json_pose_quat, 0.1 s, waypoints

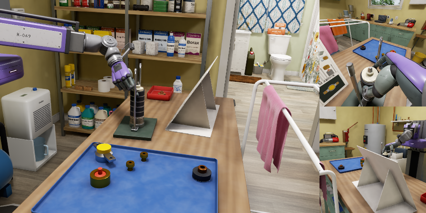R 621 211 169, 53 14 -84, 26 -97 0, 31, tips 15 10 122, 15 81 123, 7 33 70, -8 28 64, -17 31 56. Base. Camera 908 -838 503, -17 92 -34, 98 19 5
{"arm": {"position": [0.621, 0.211, 0.169], "rotation": [0.037, -0.950, -0.124, -0.284], "gripper": 0.031, "thumb": [0.015, 0.010, 0.122], "index": [0.015, 0.081, 0.123], "middle": [0.007, 0.033, 0.070], "ring": [-0.008, 0.028, 0.064], "little": [-0.017, 0.031, 0.056]}, "base": [0.000, 0.000, 0.000]}

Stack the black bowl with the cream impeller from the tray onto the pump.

{"arm": {"position": [0.621, 0.211, 0.185], "rotation": [0.037, -0.951, -0.124, -0.281], "gripper": 0.038, "thumb": [0.015, 0.005, 0.121], "index": [0.015, 0.087, 0.122], "middle": [0.007, 0.034, 0.076], "ring": [-0.008, 0.028, 0.067], "little": [-0.017, 0.030, 0.060]}, "base": [0.000, -0.001, 0.000]}
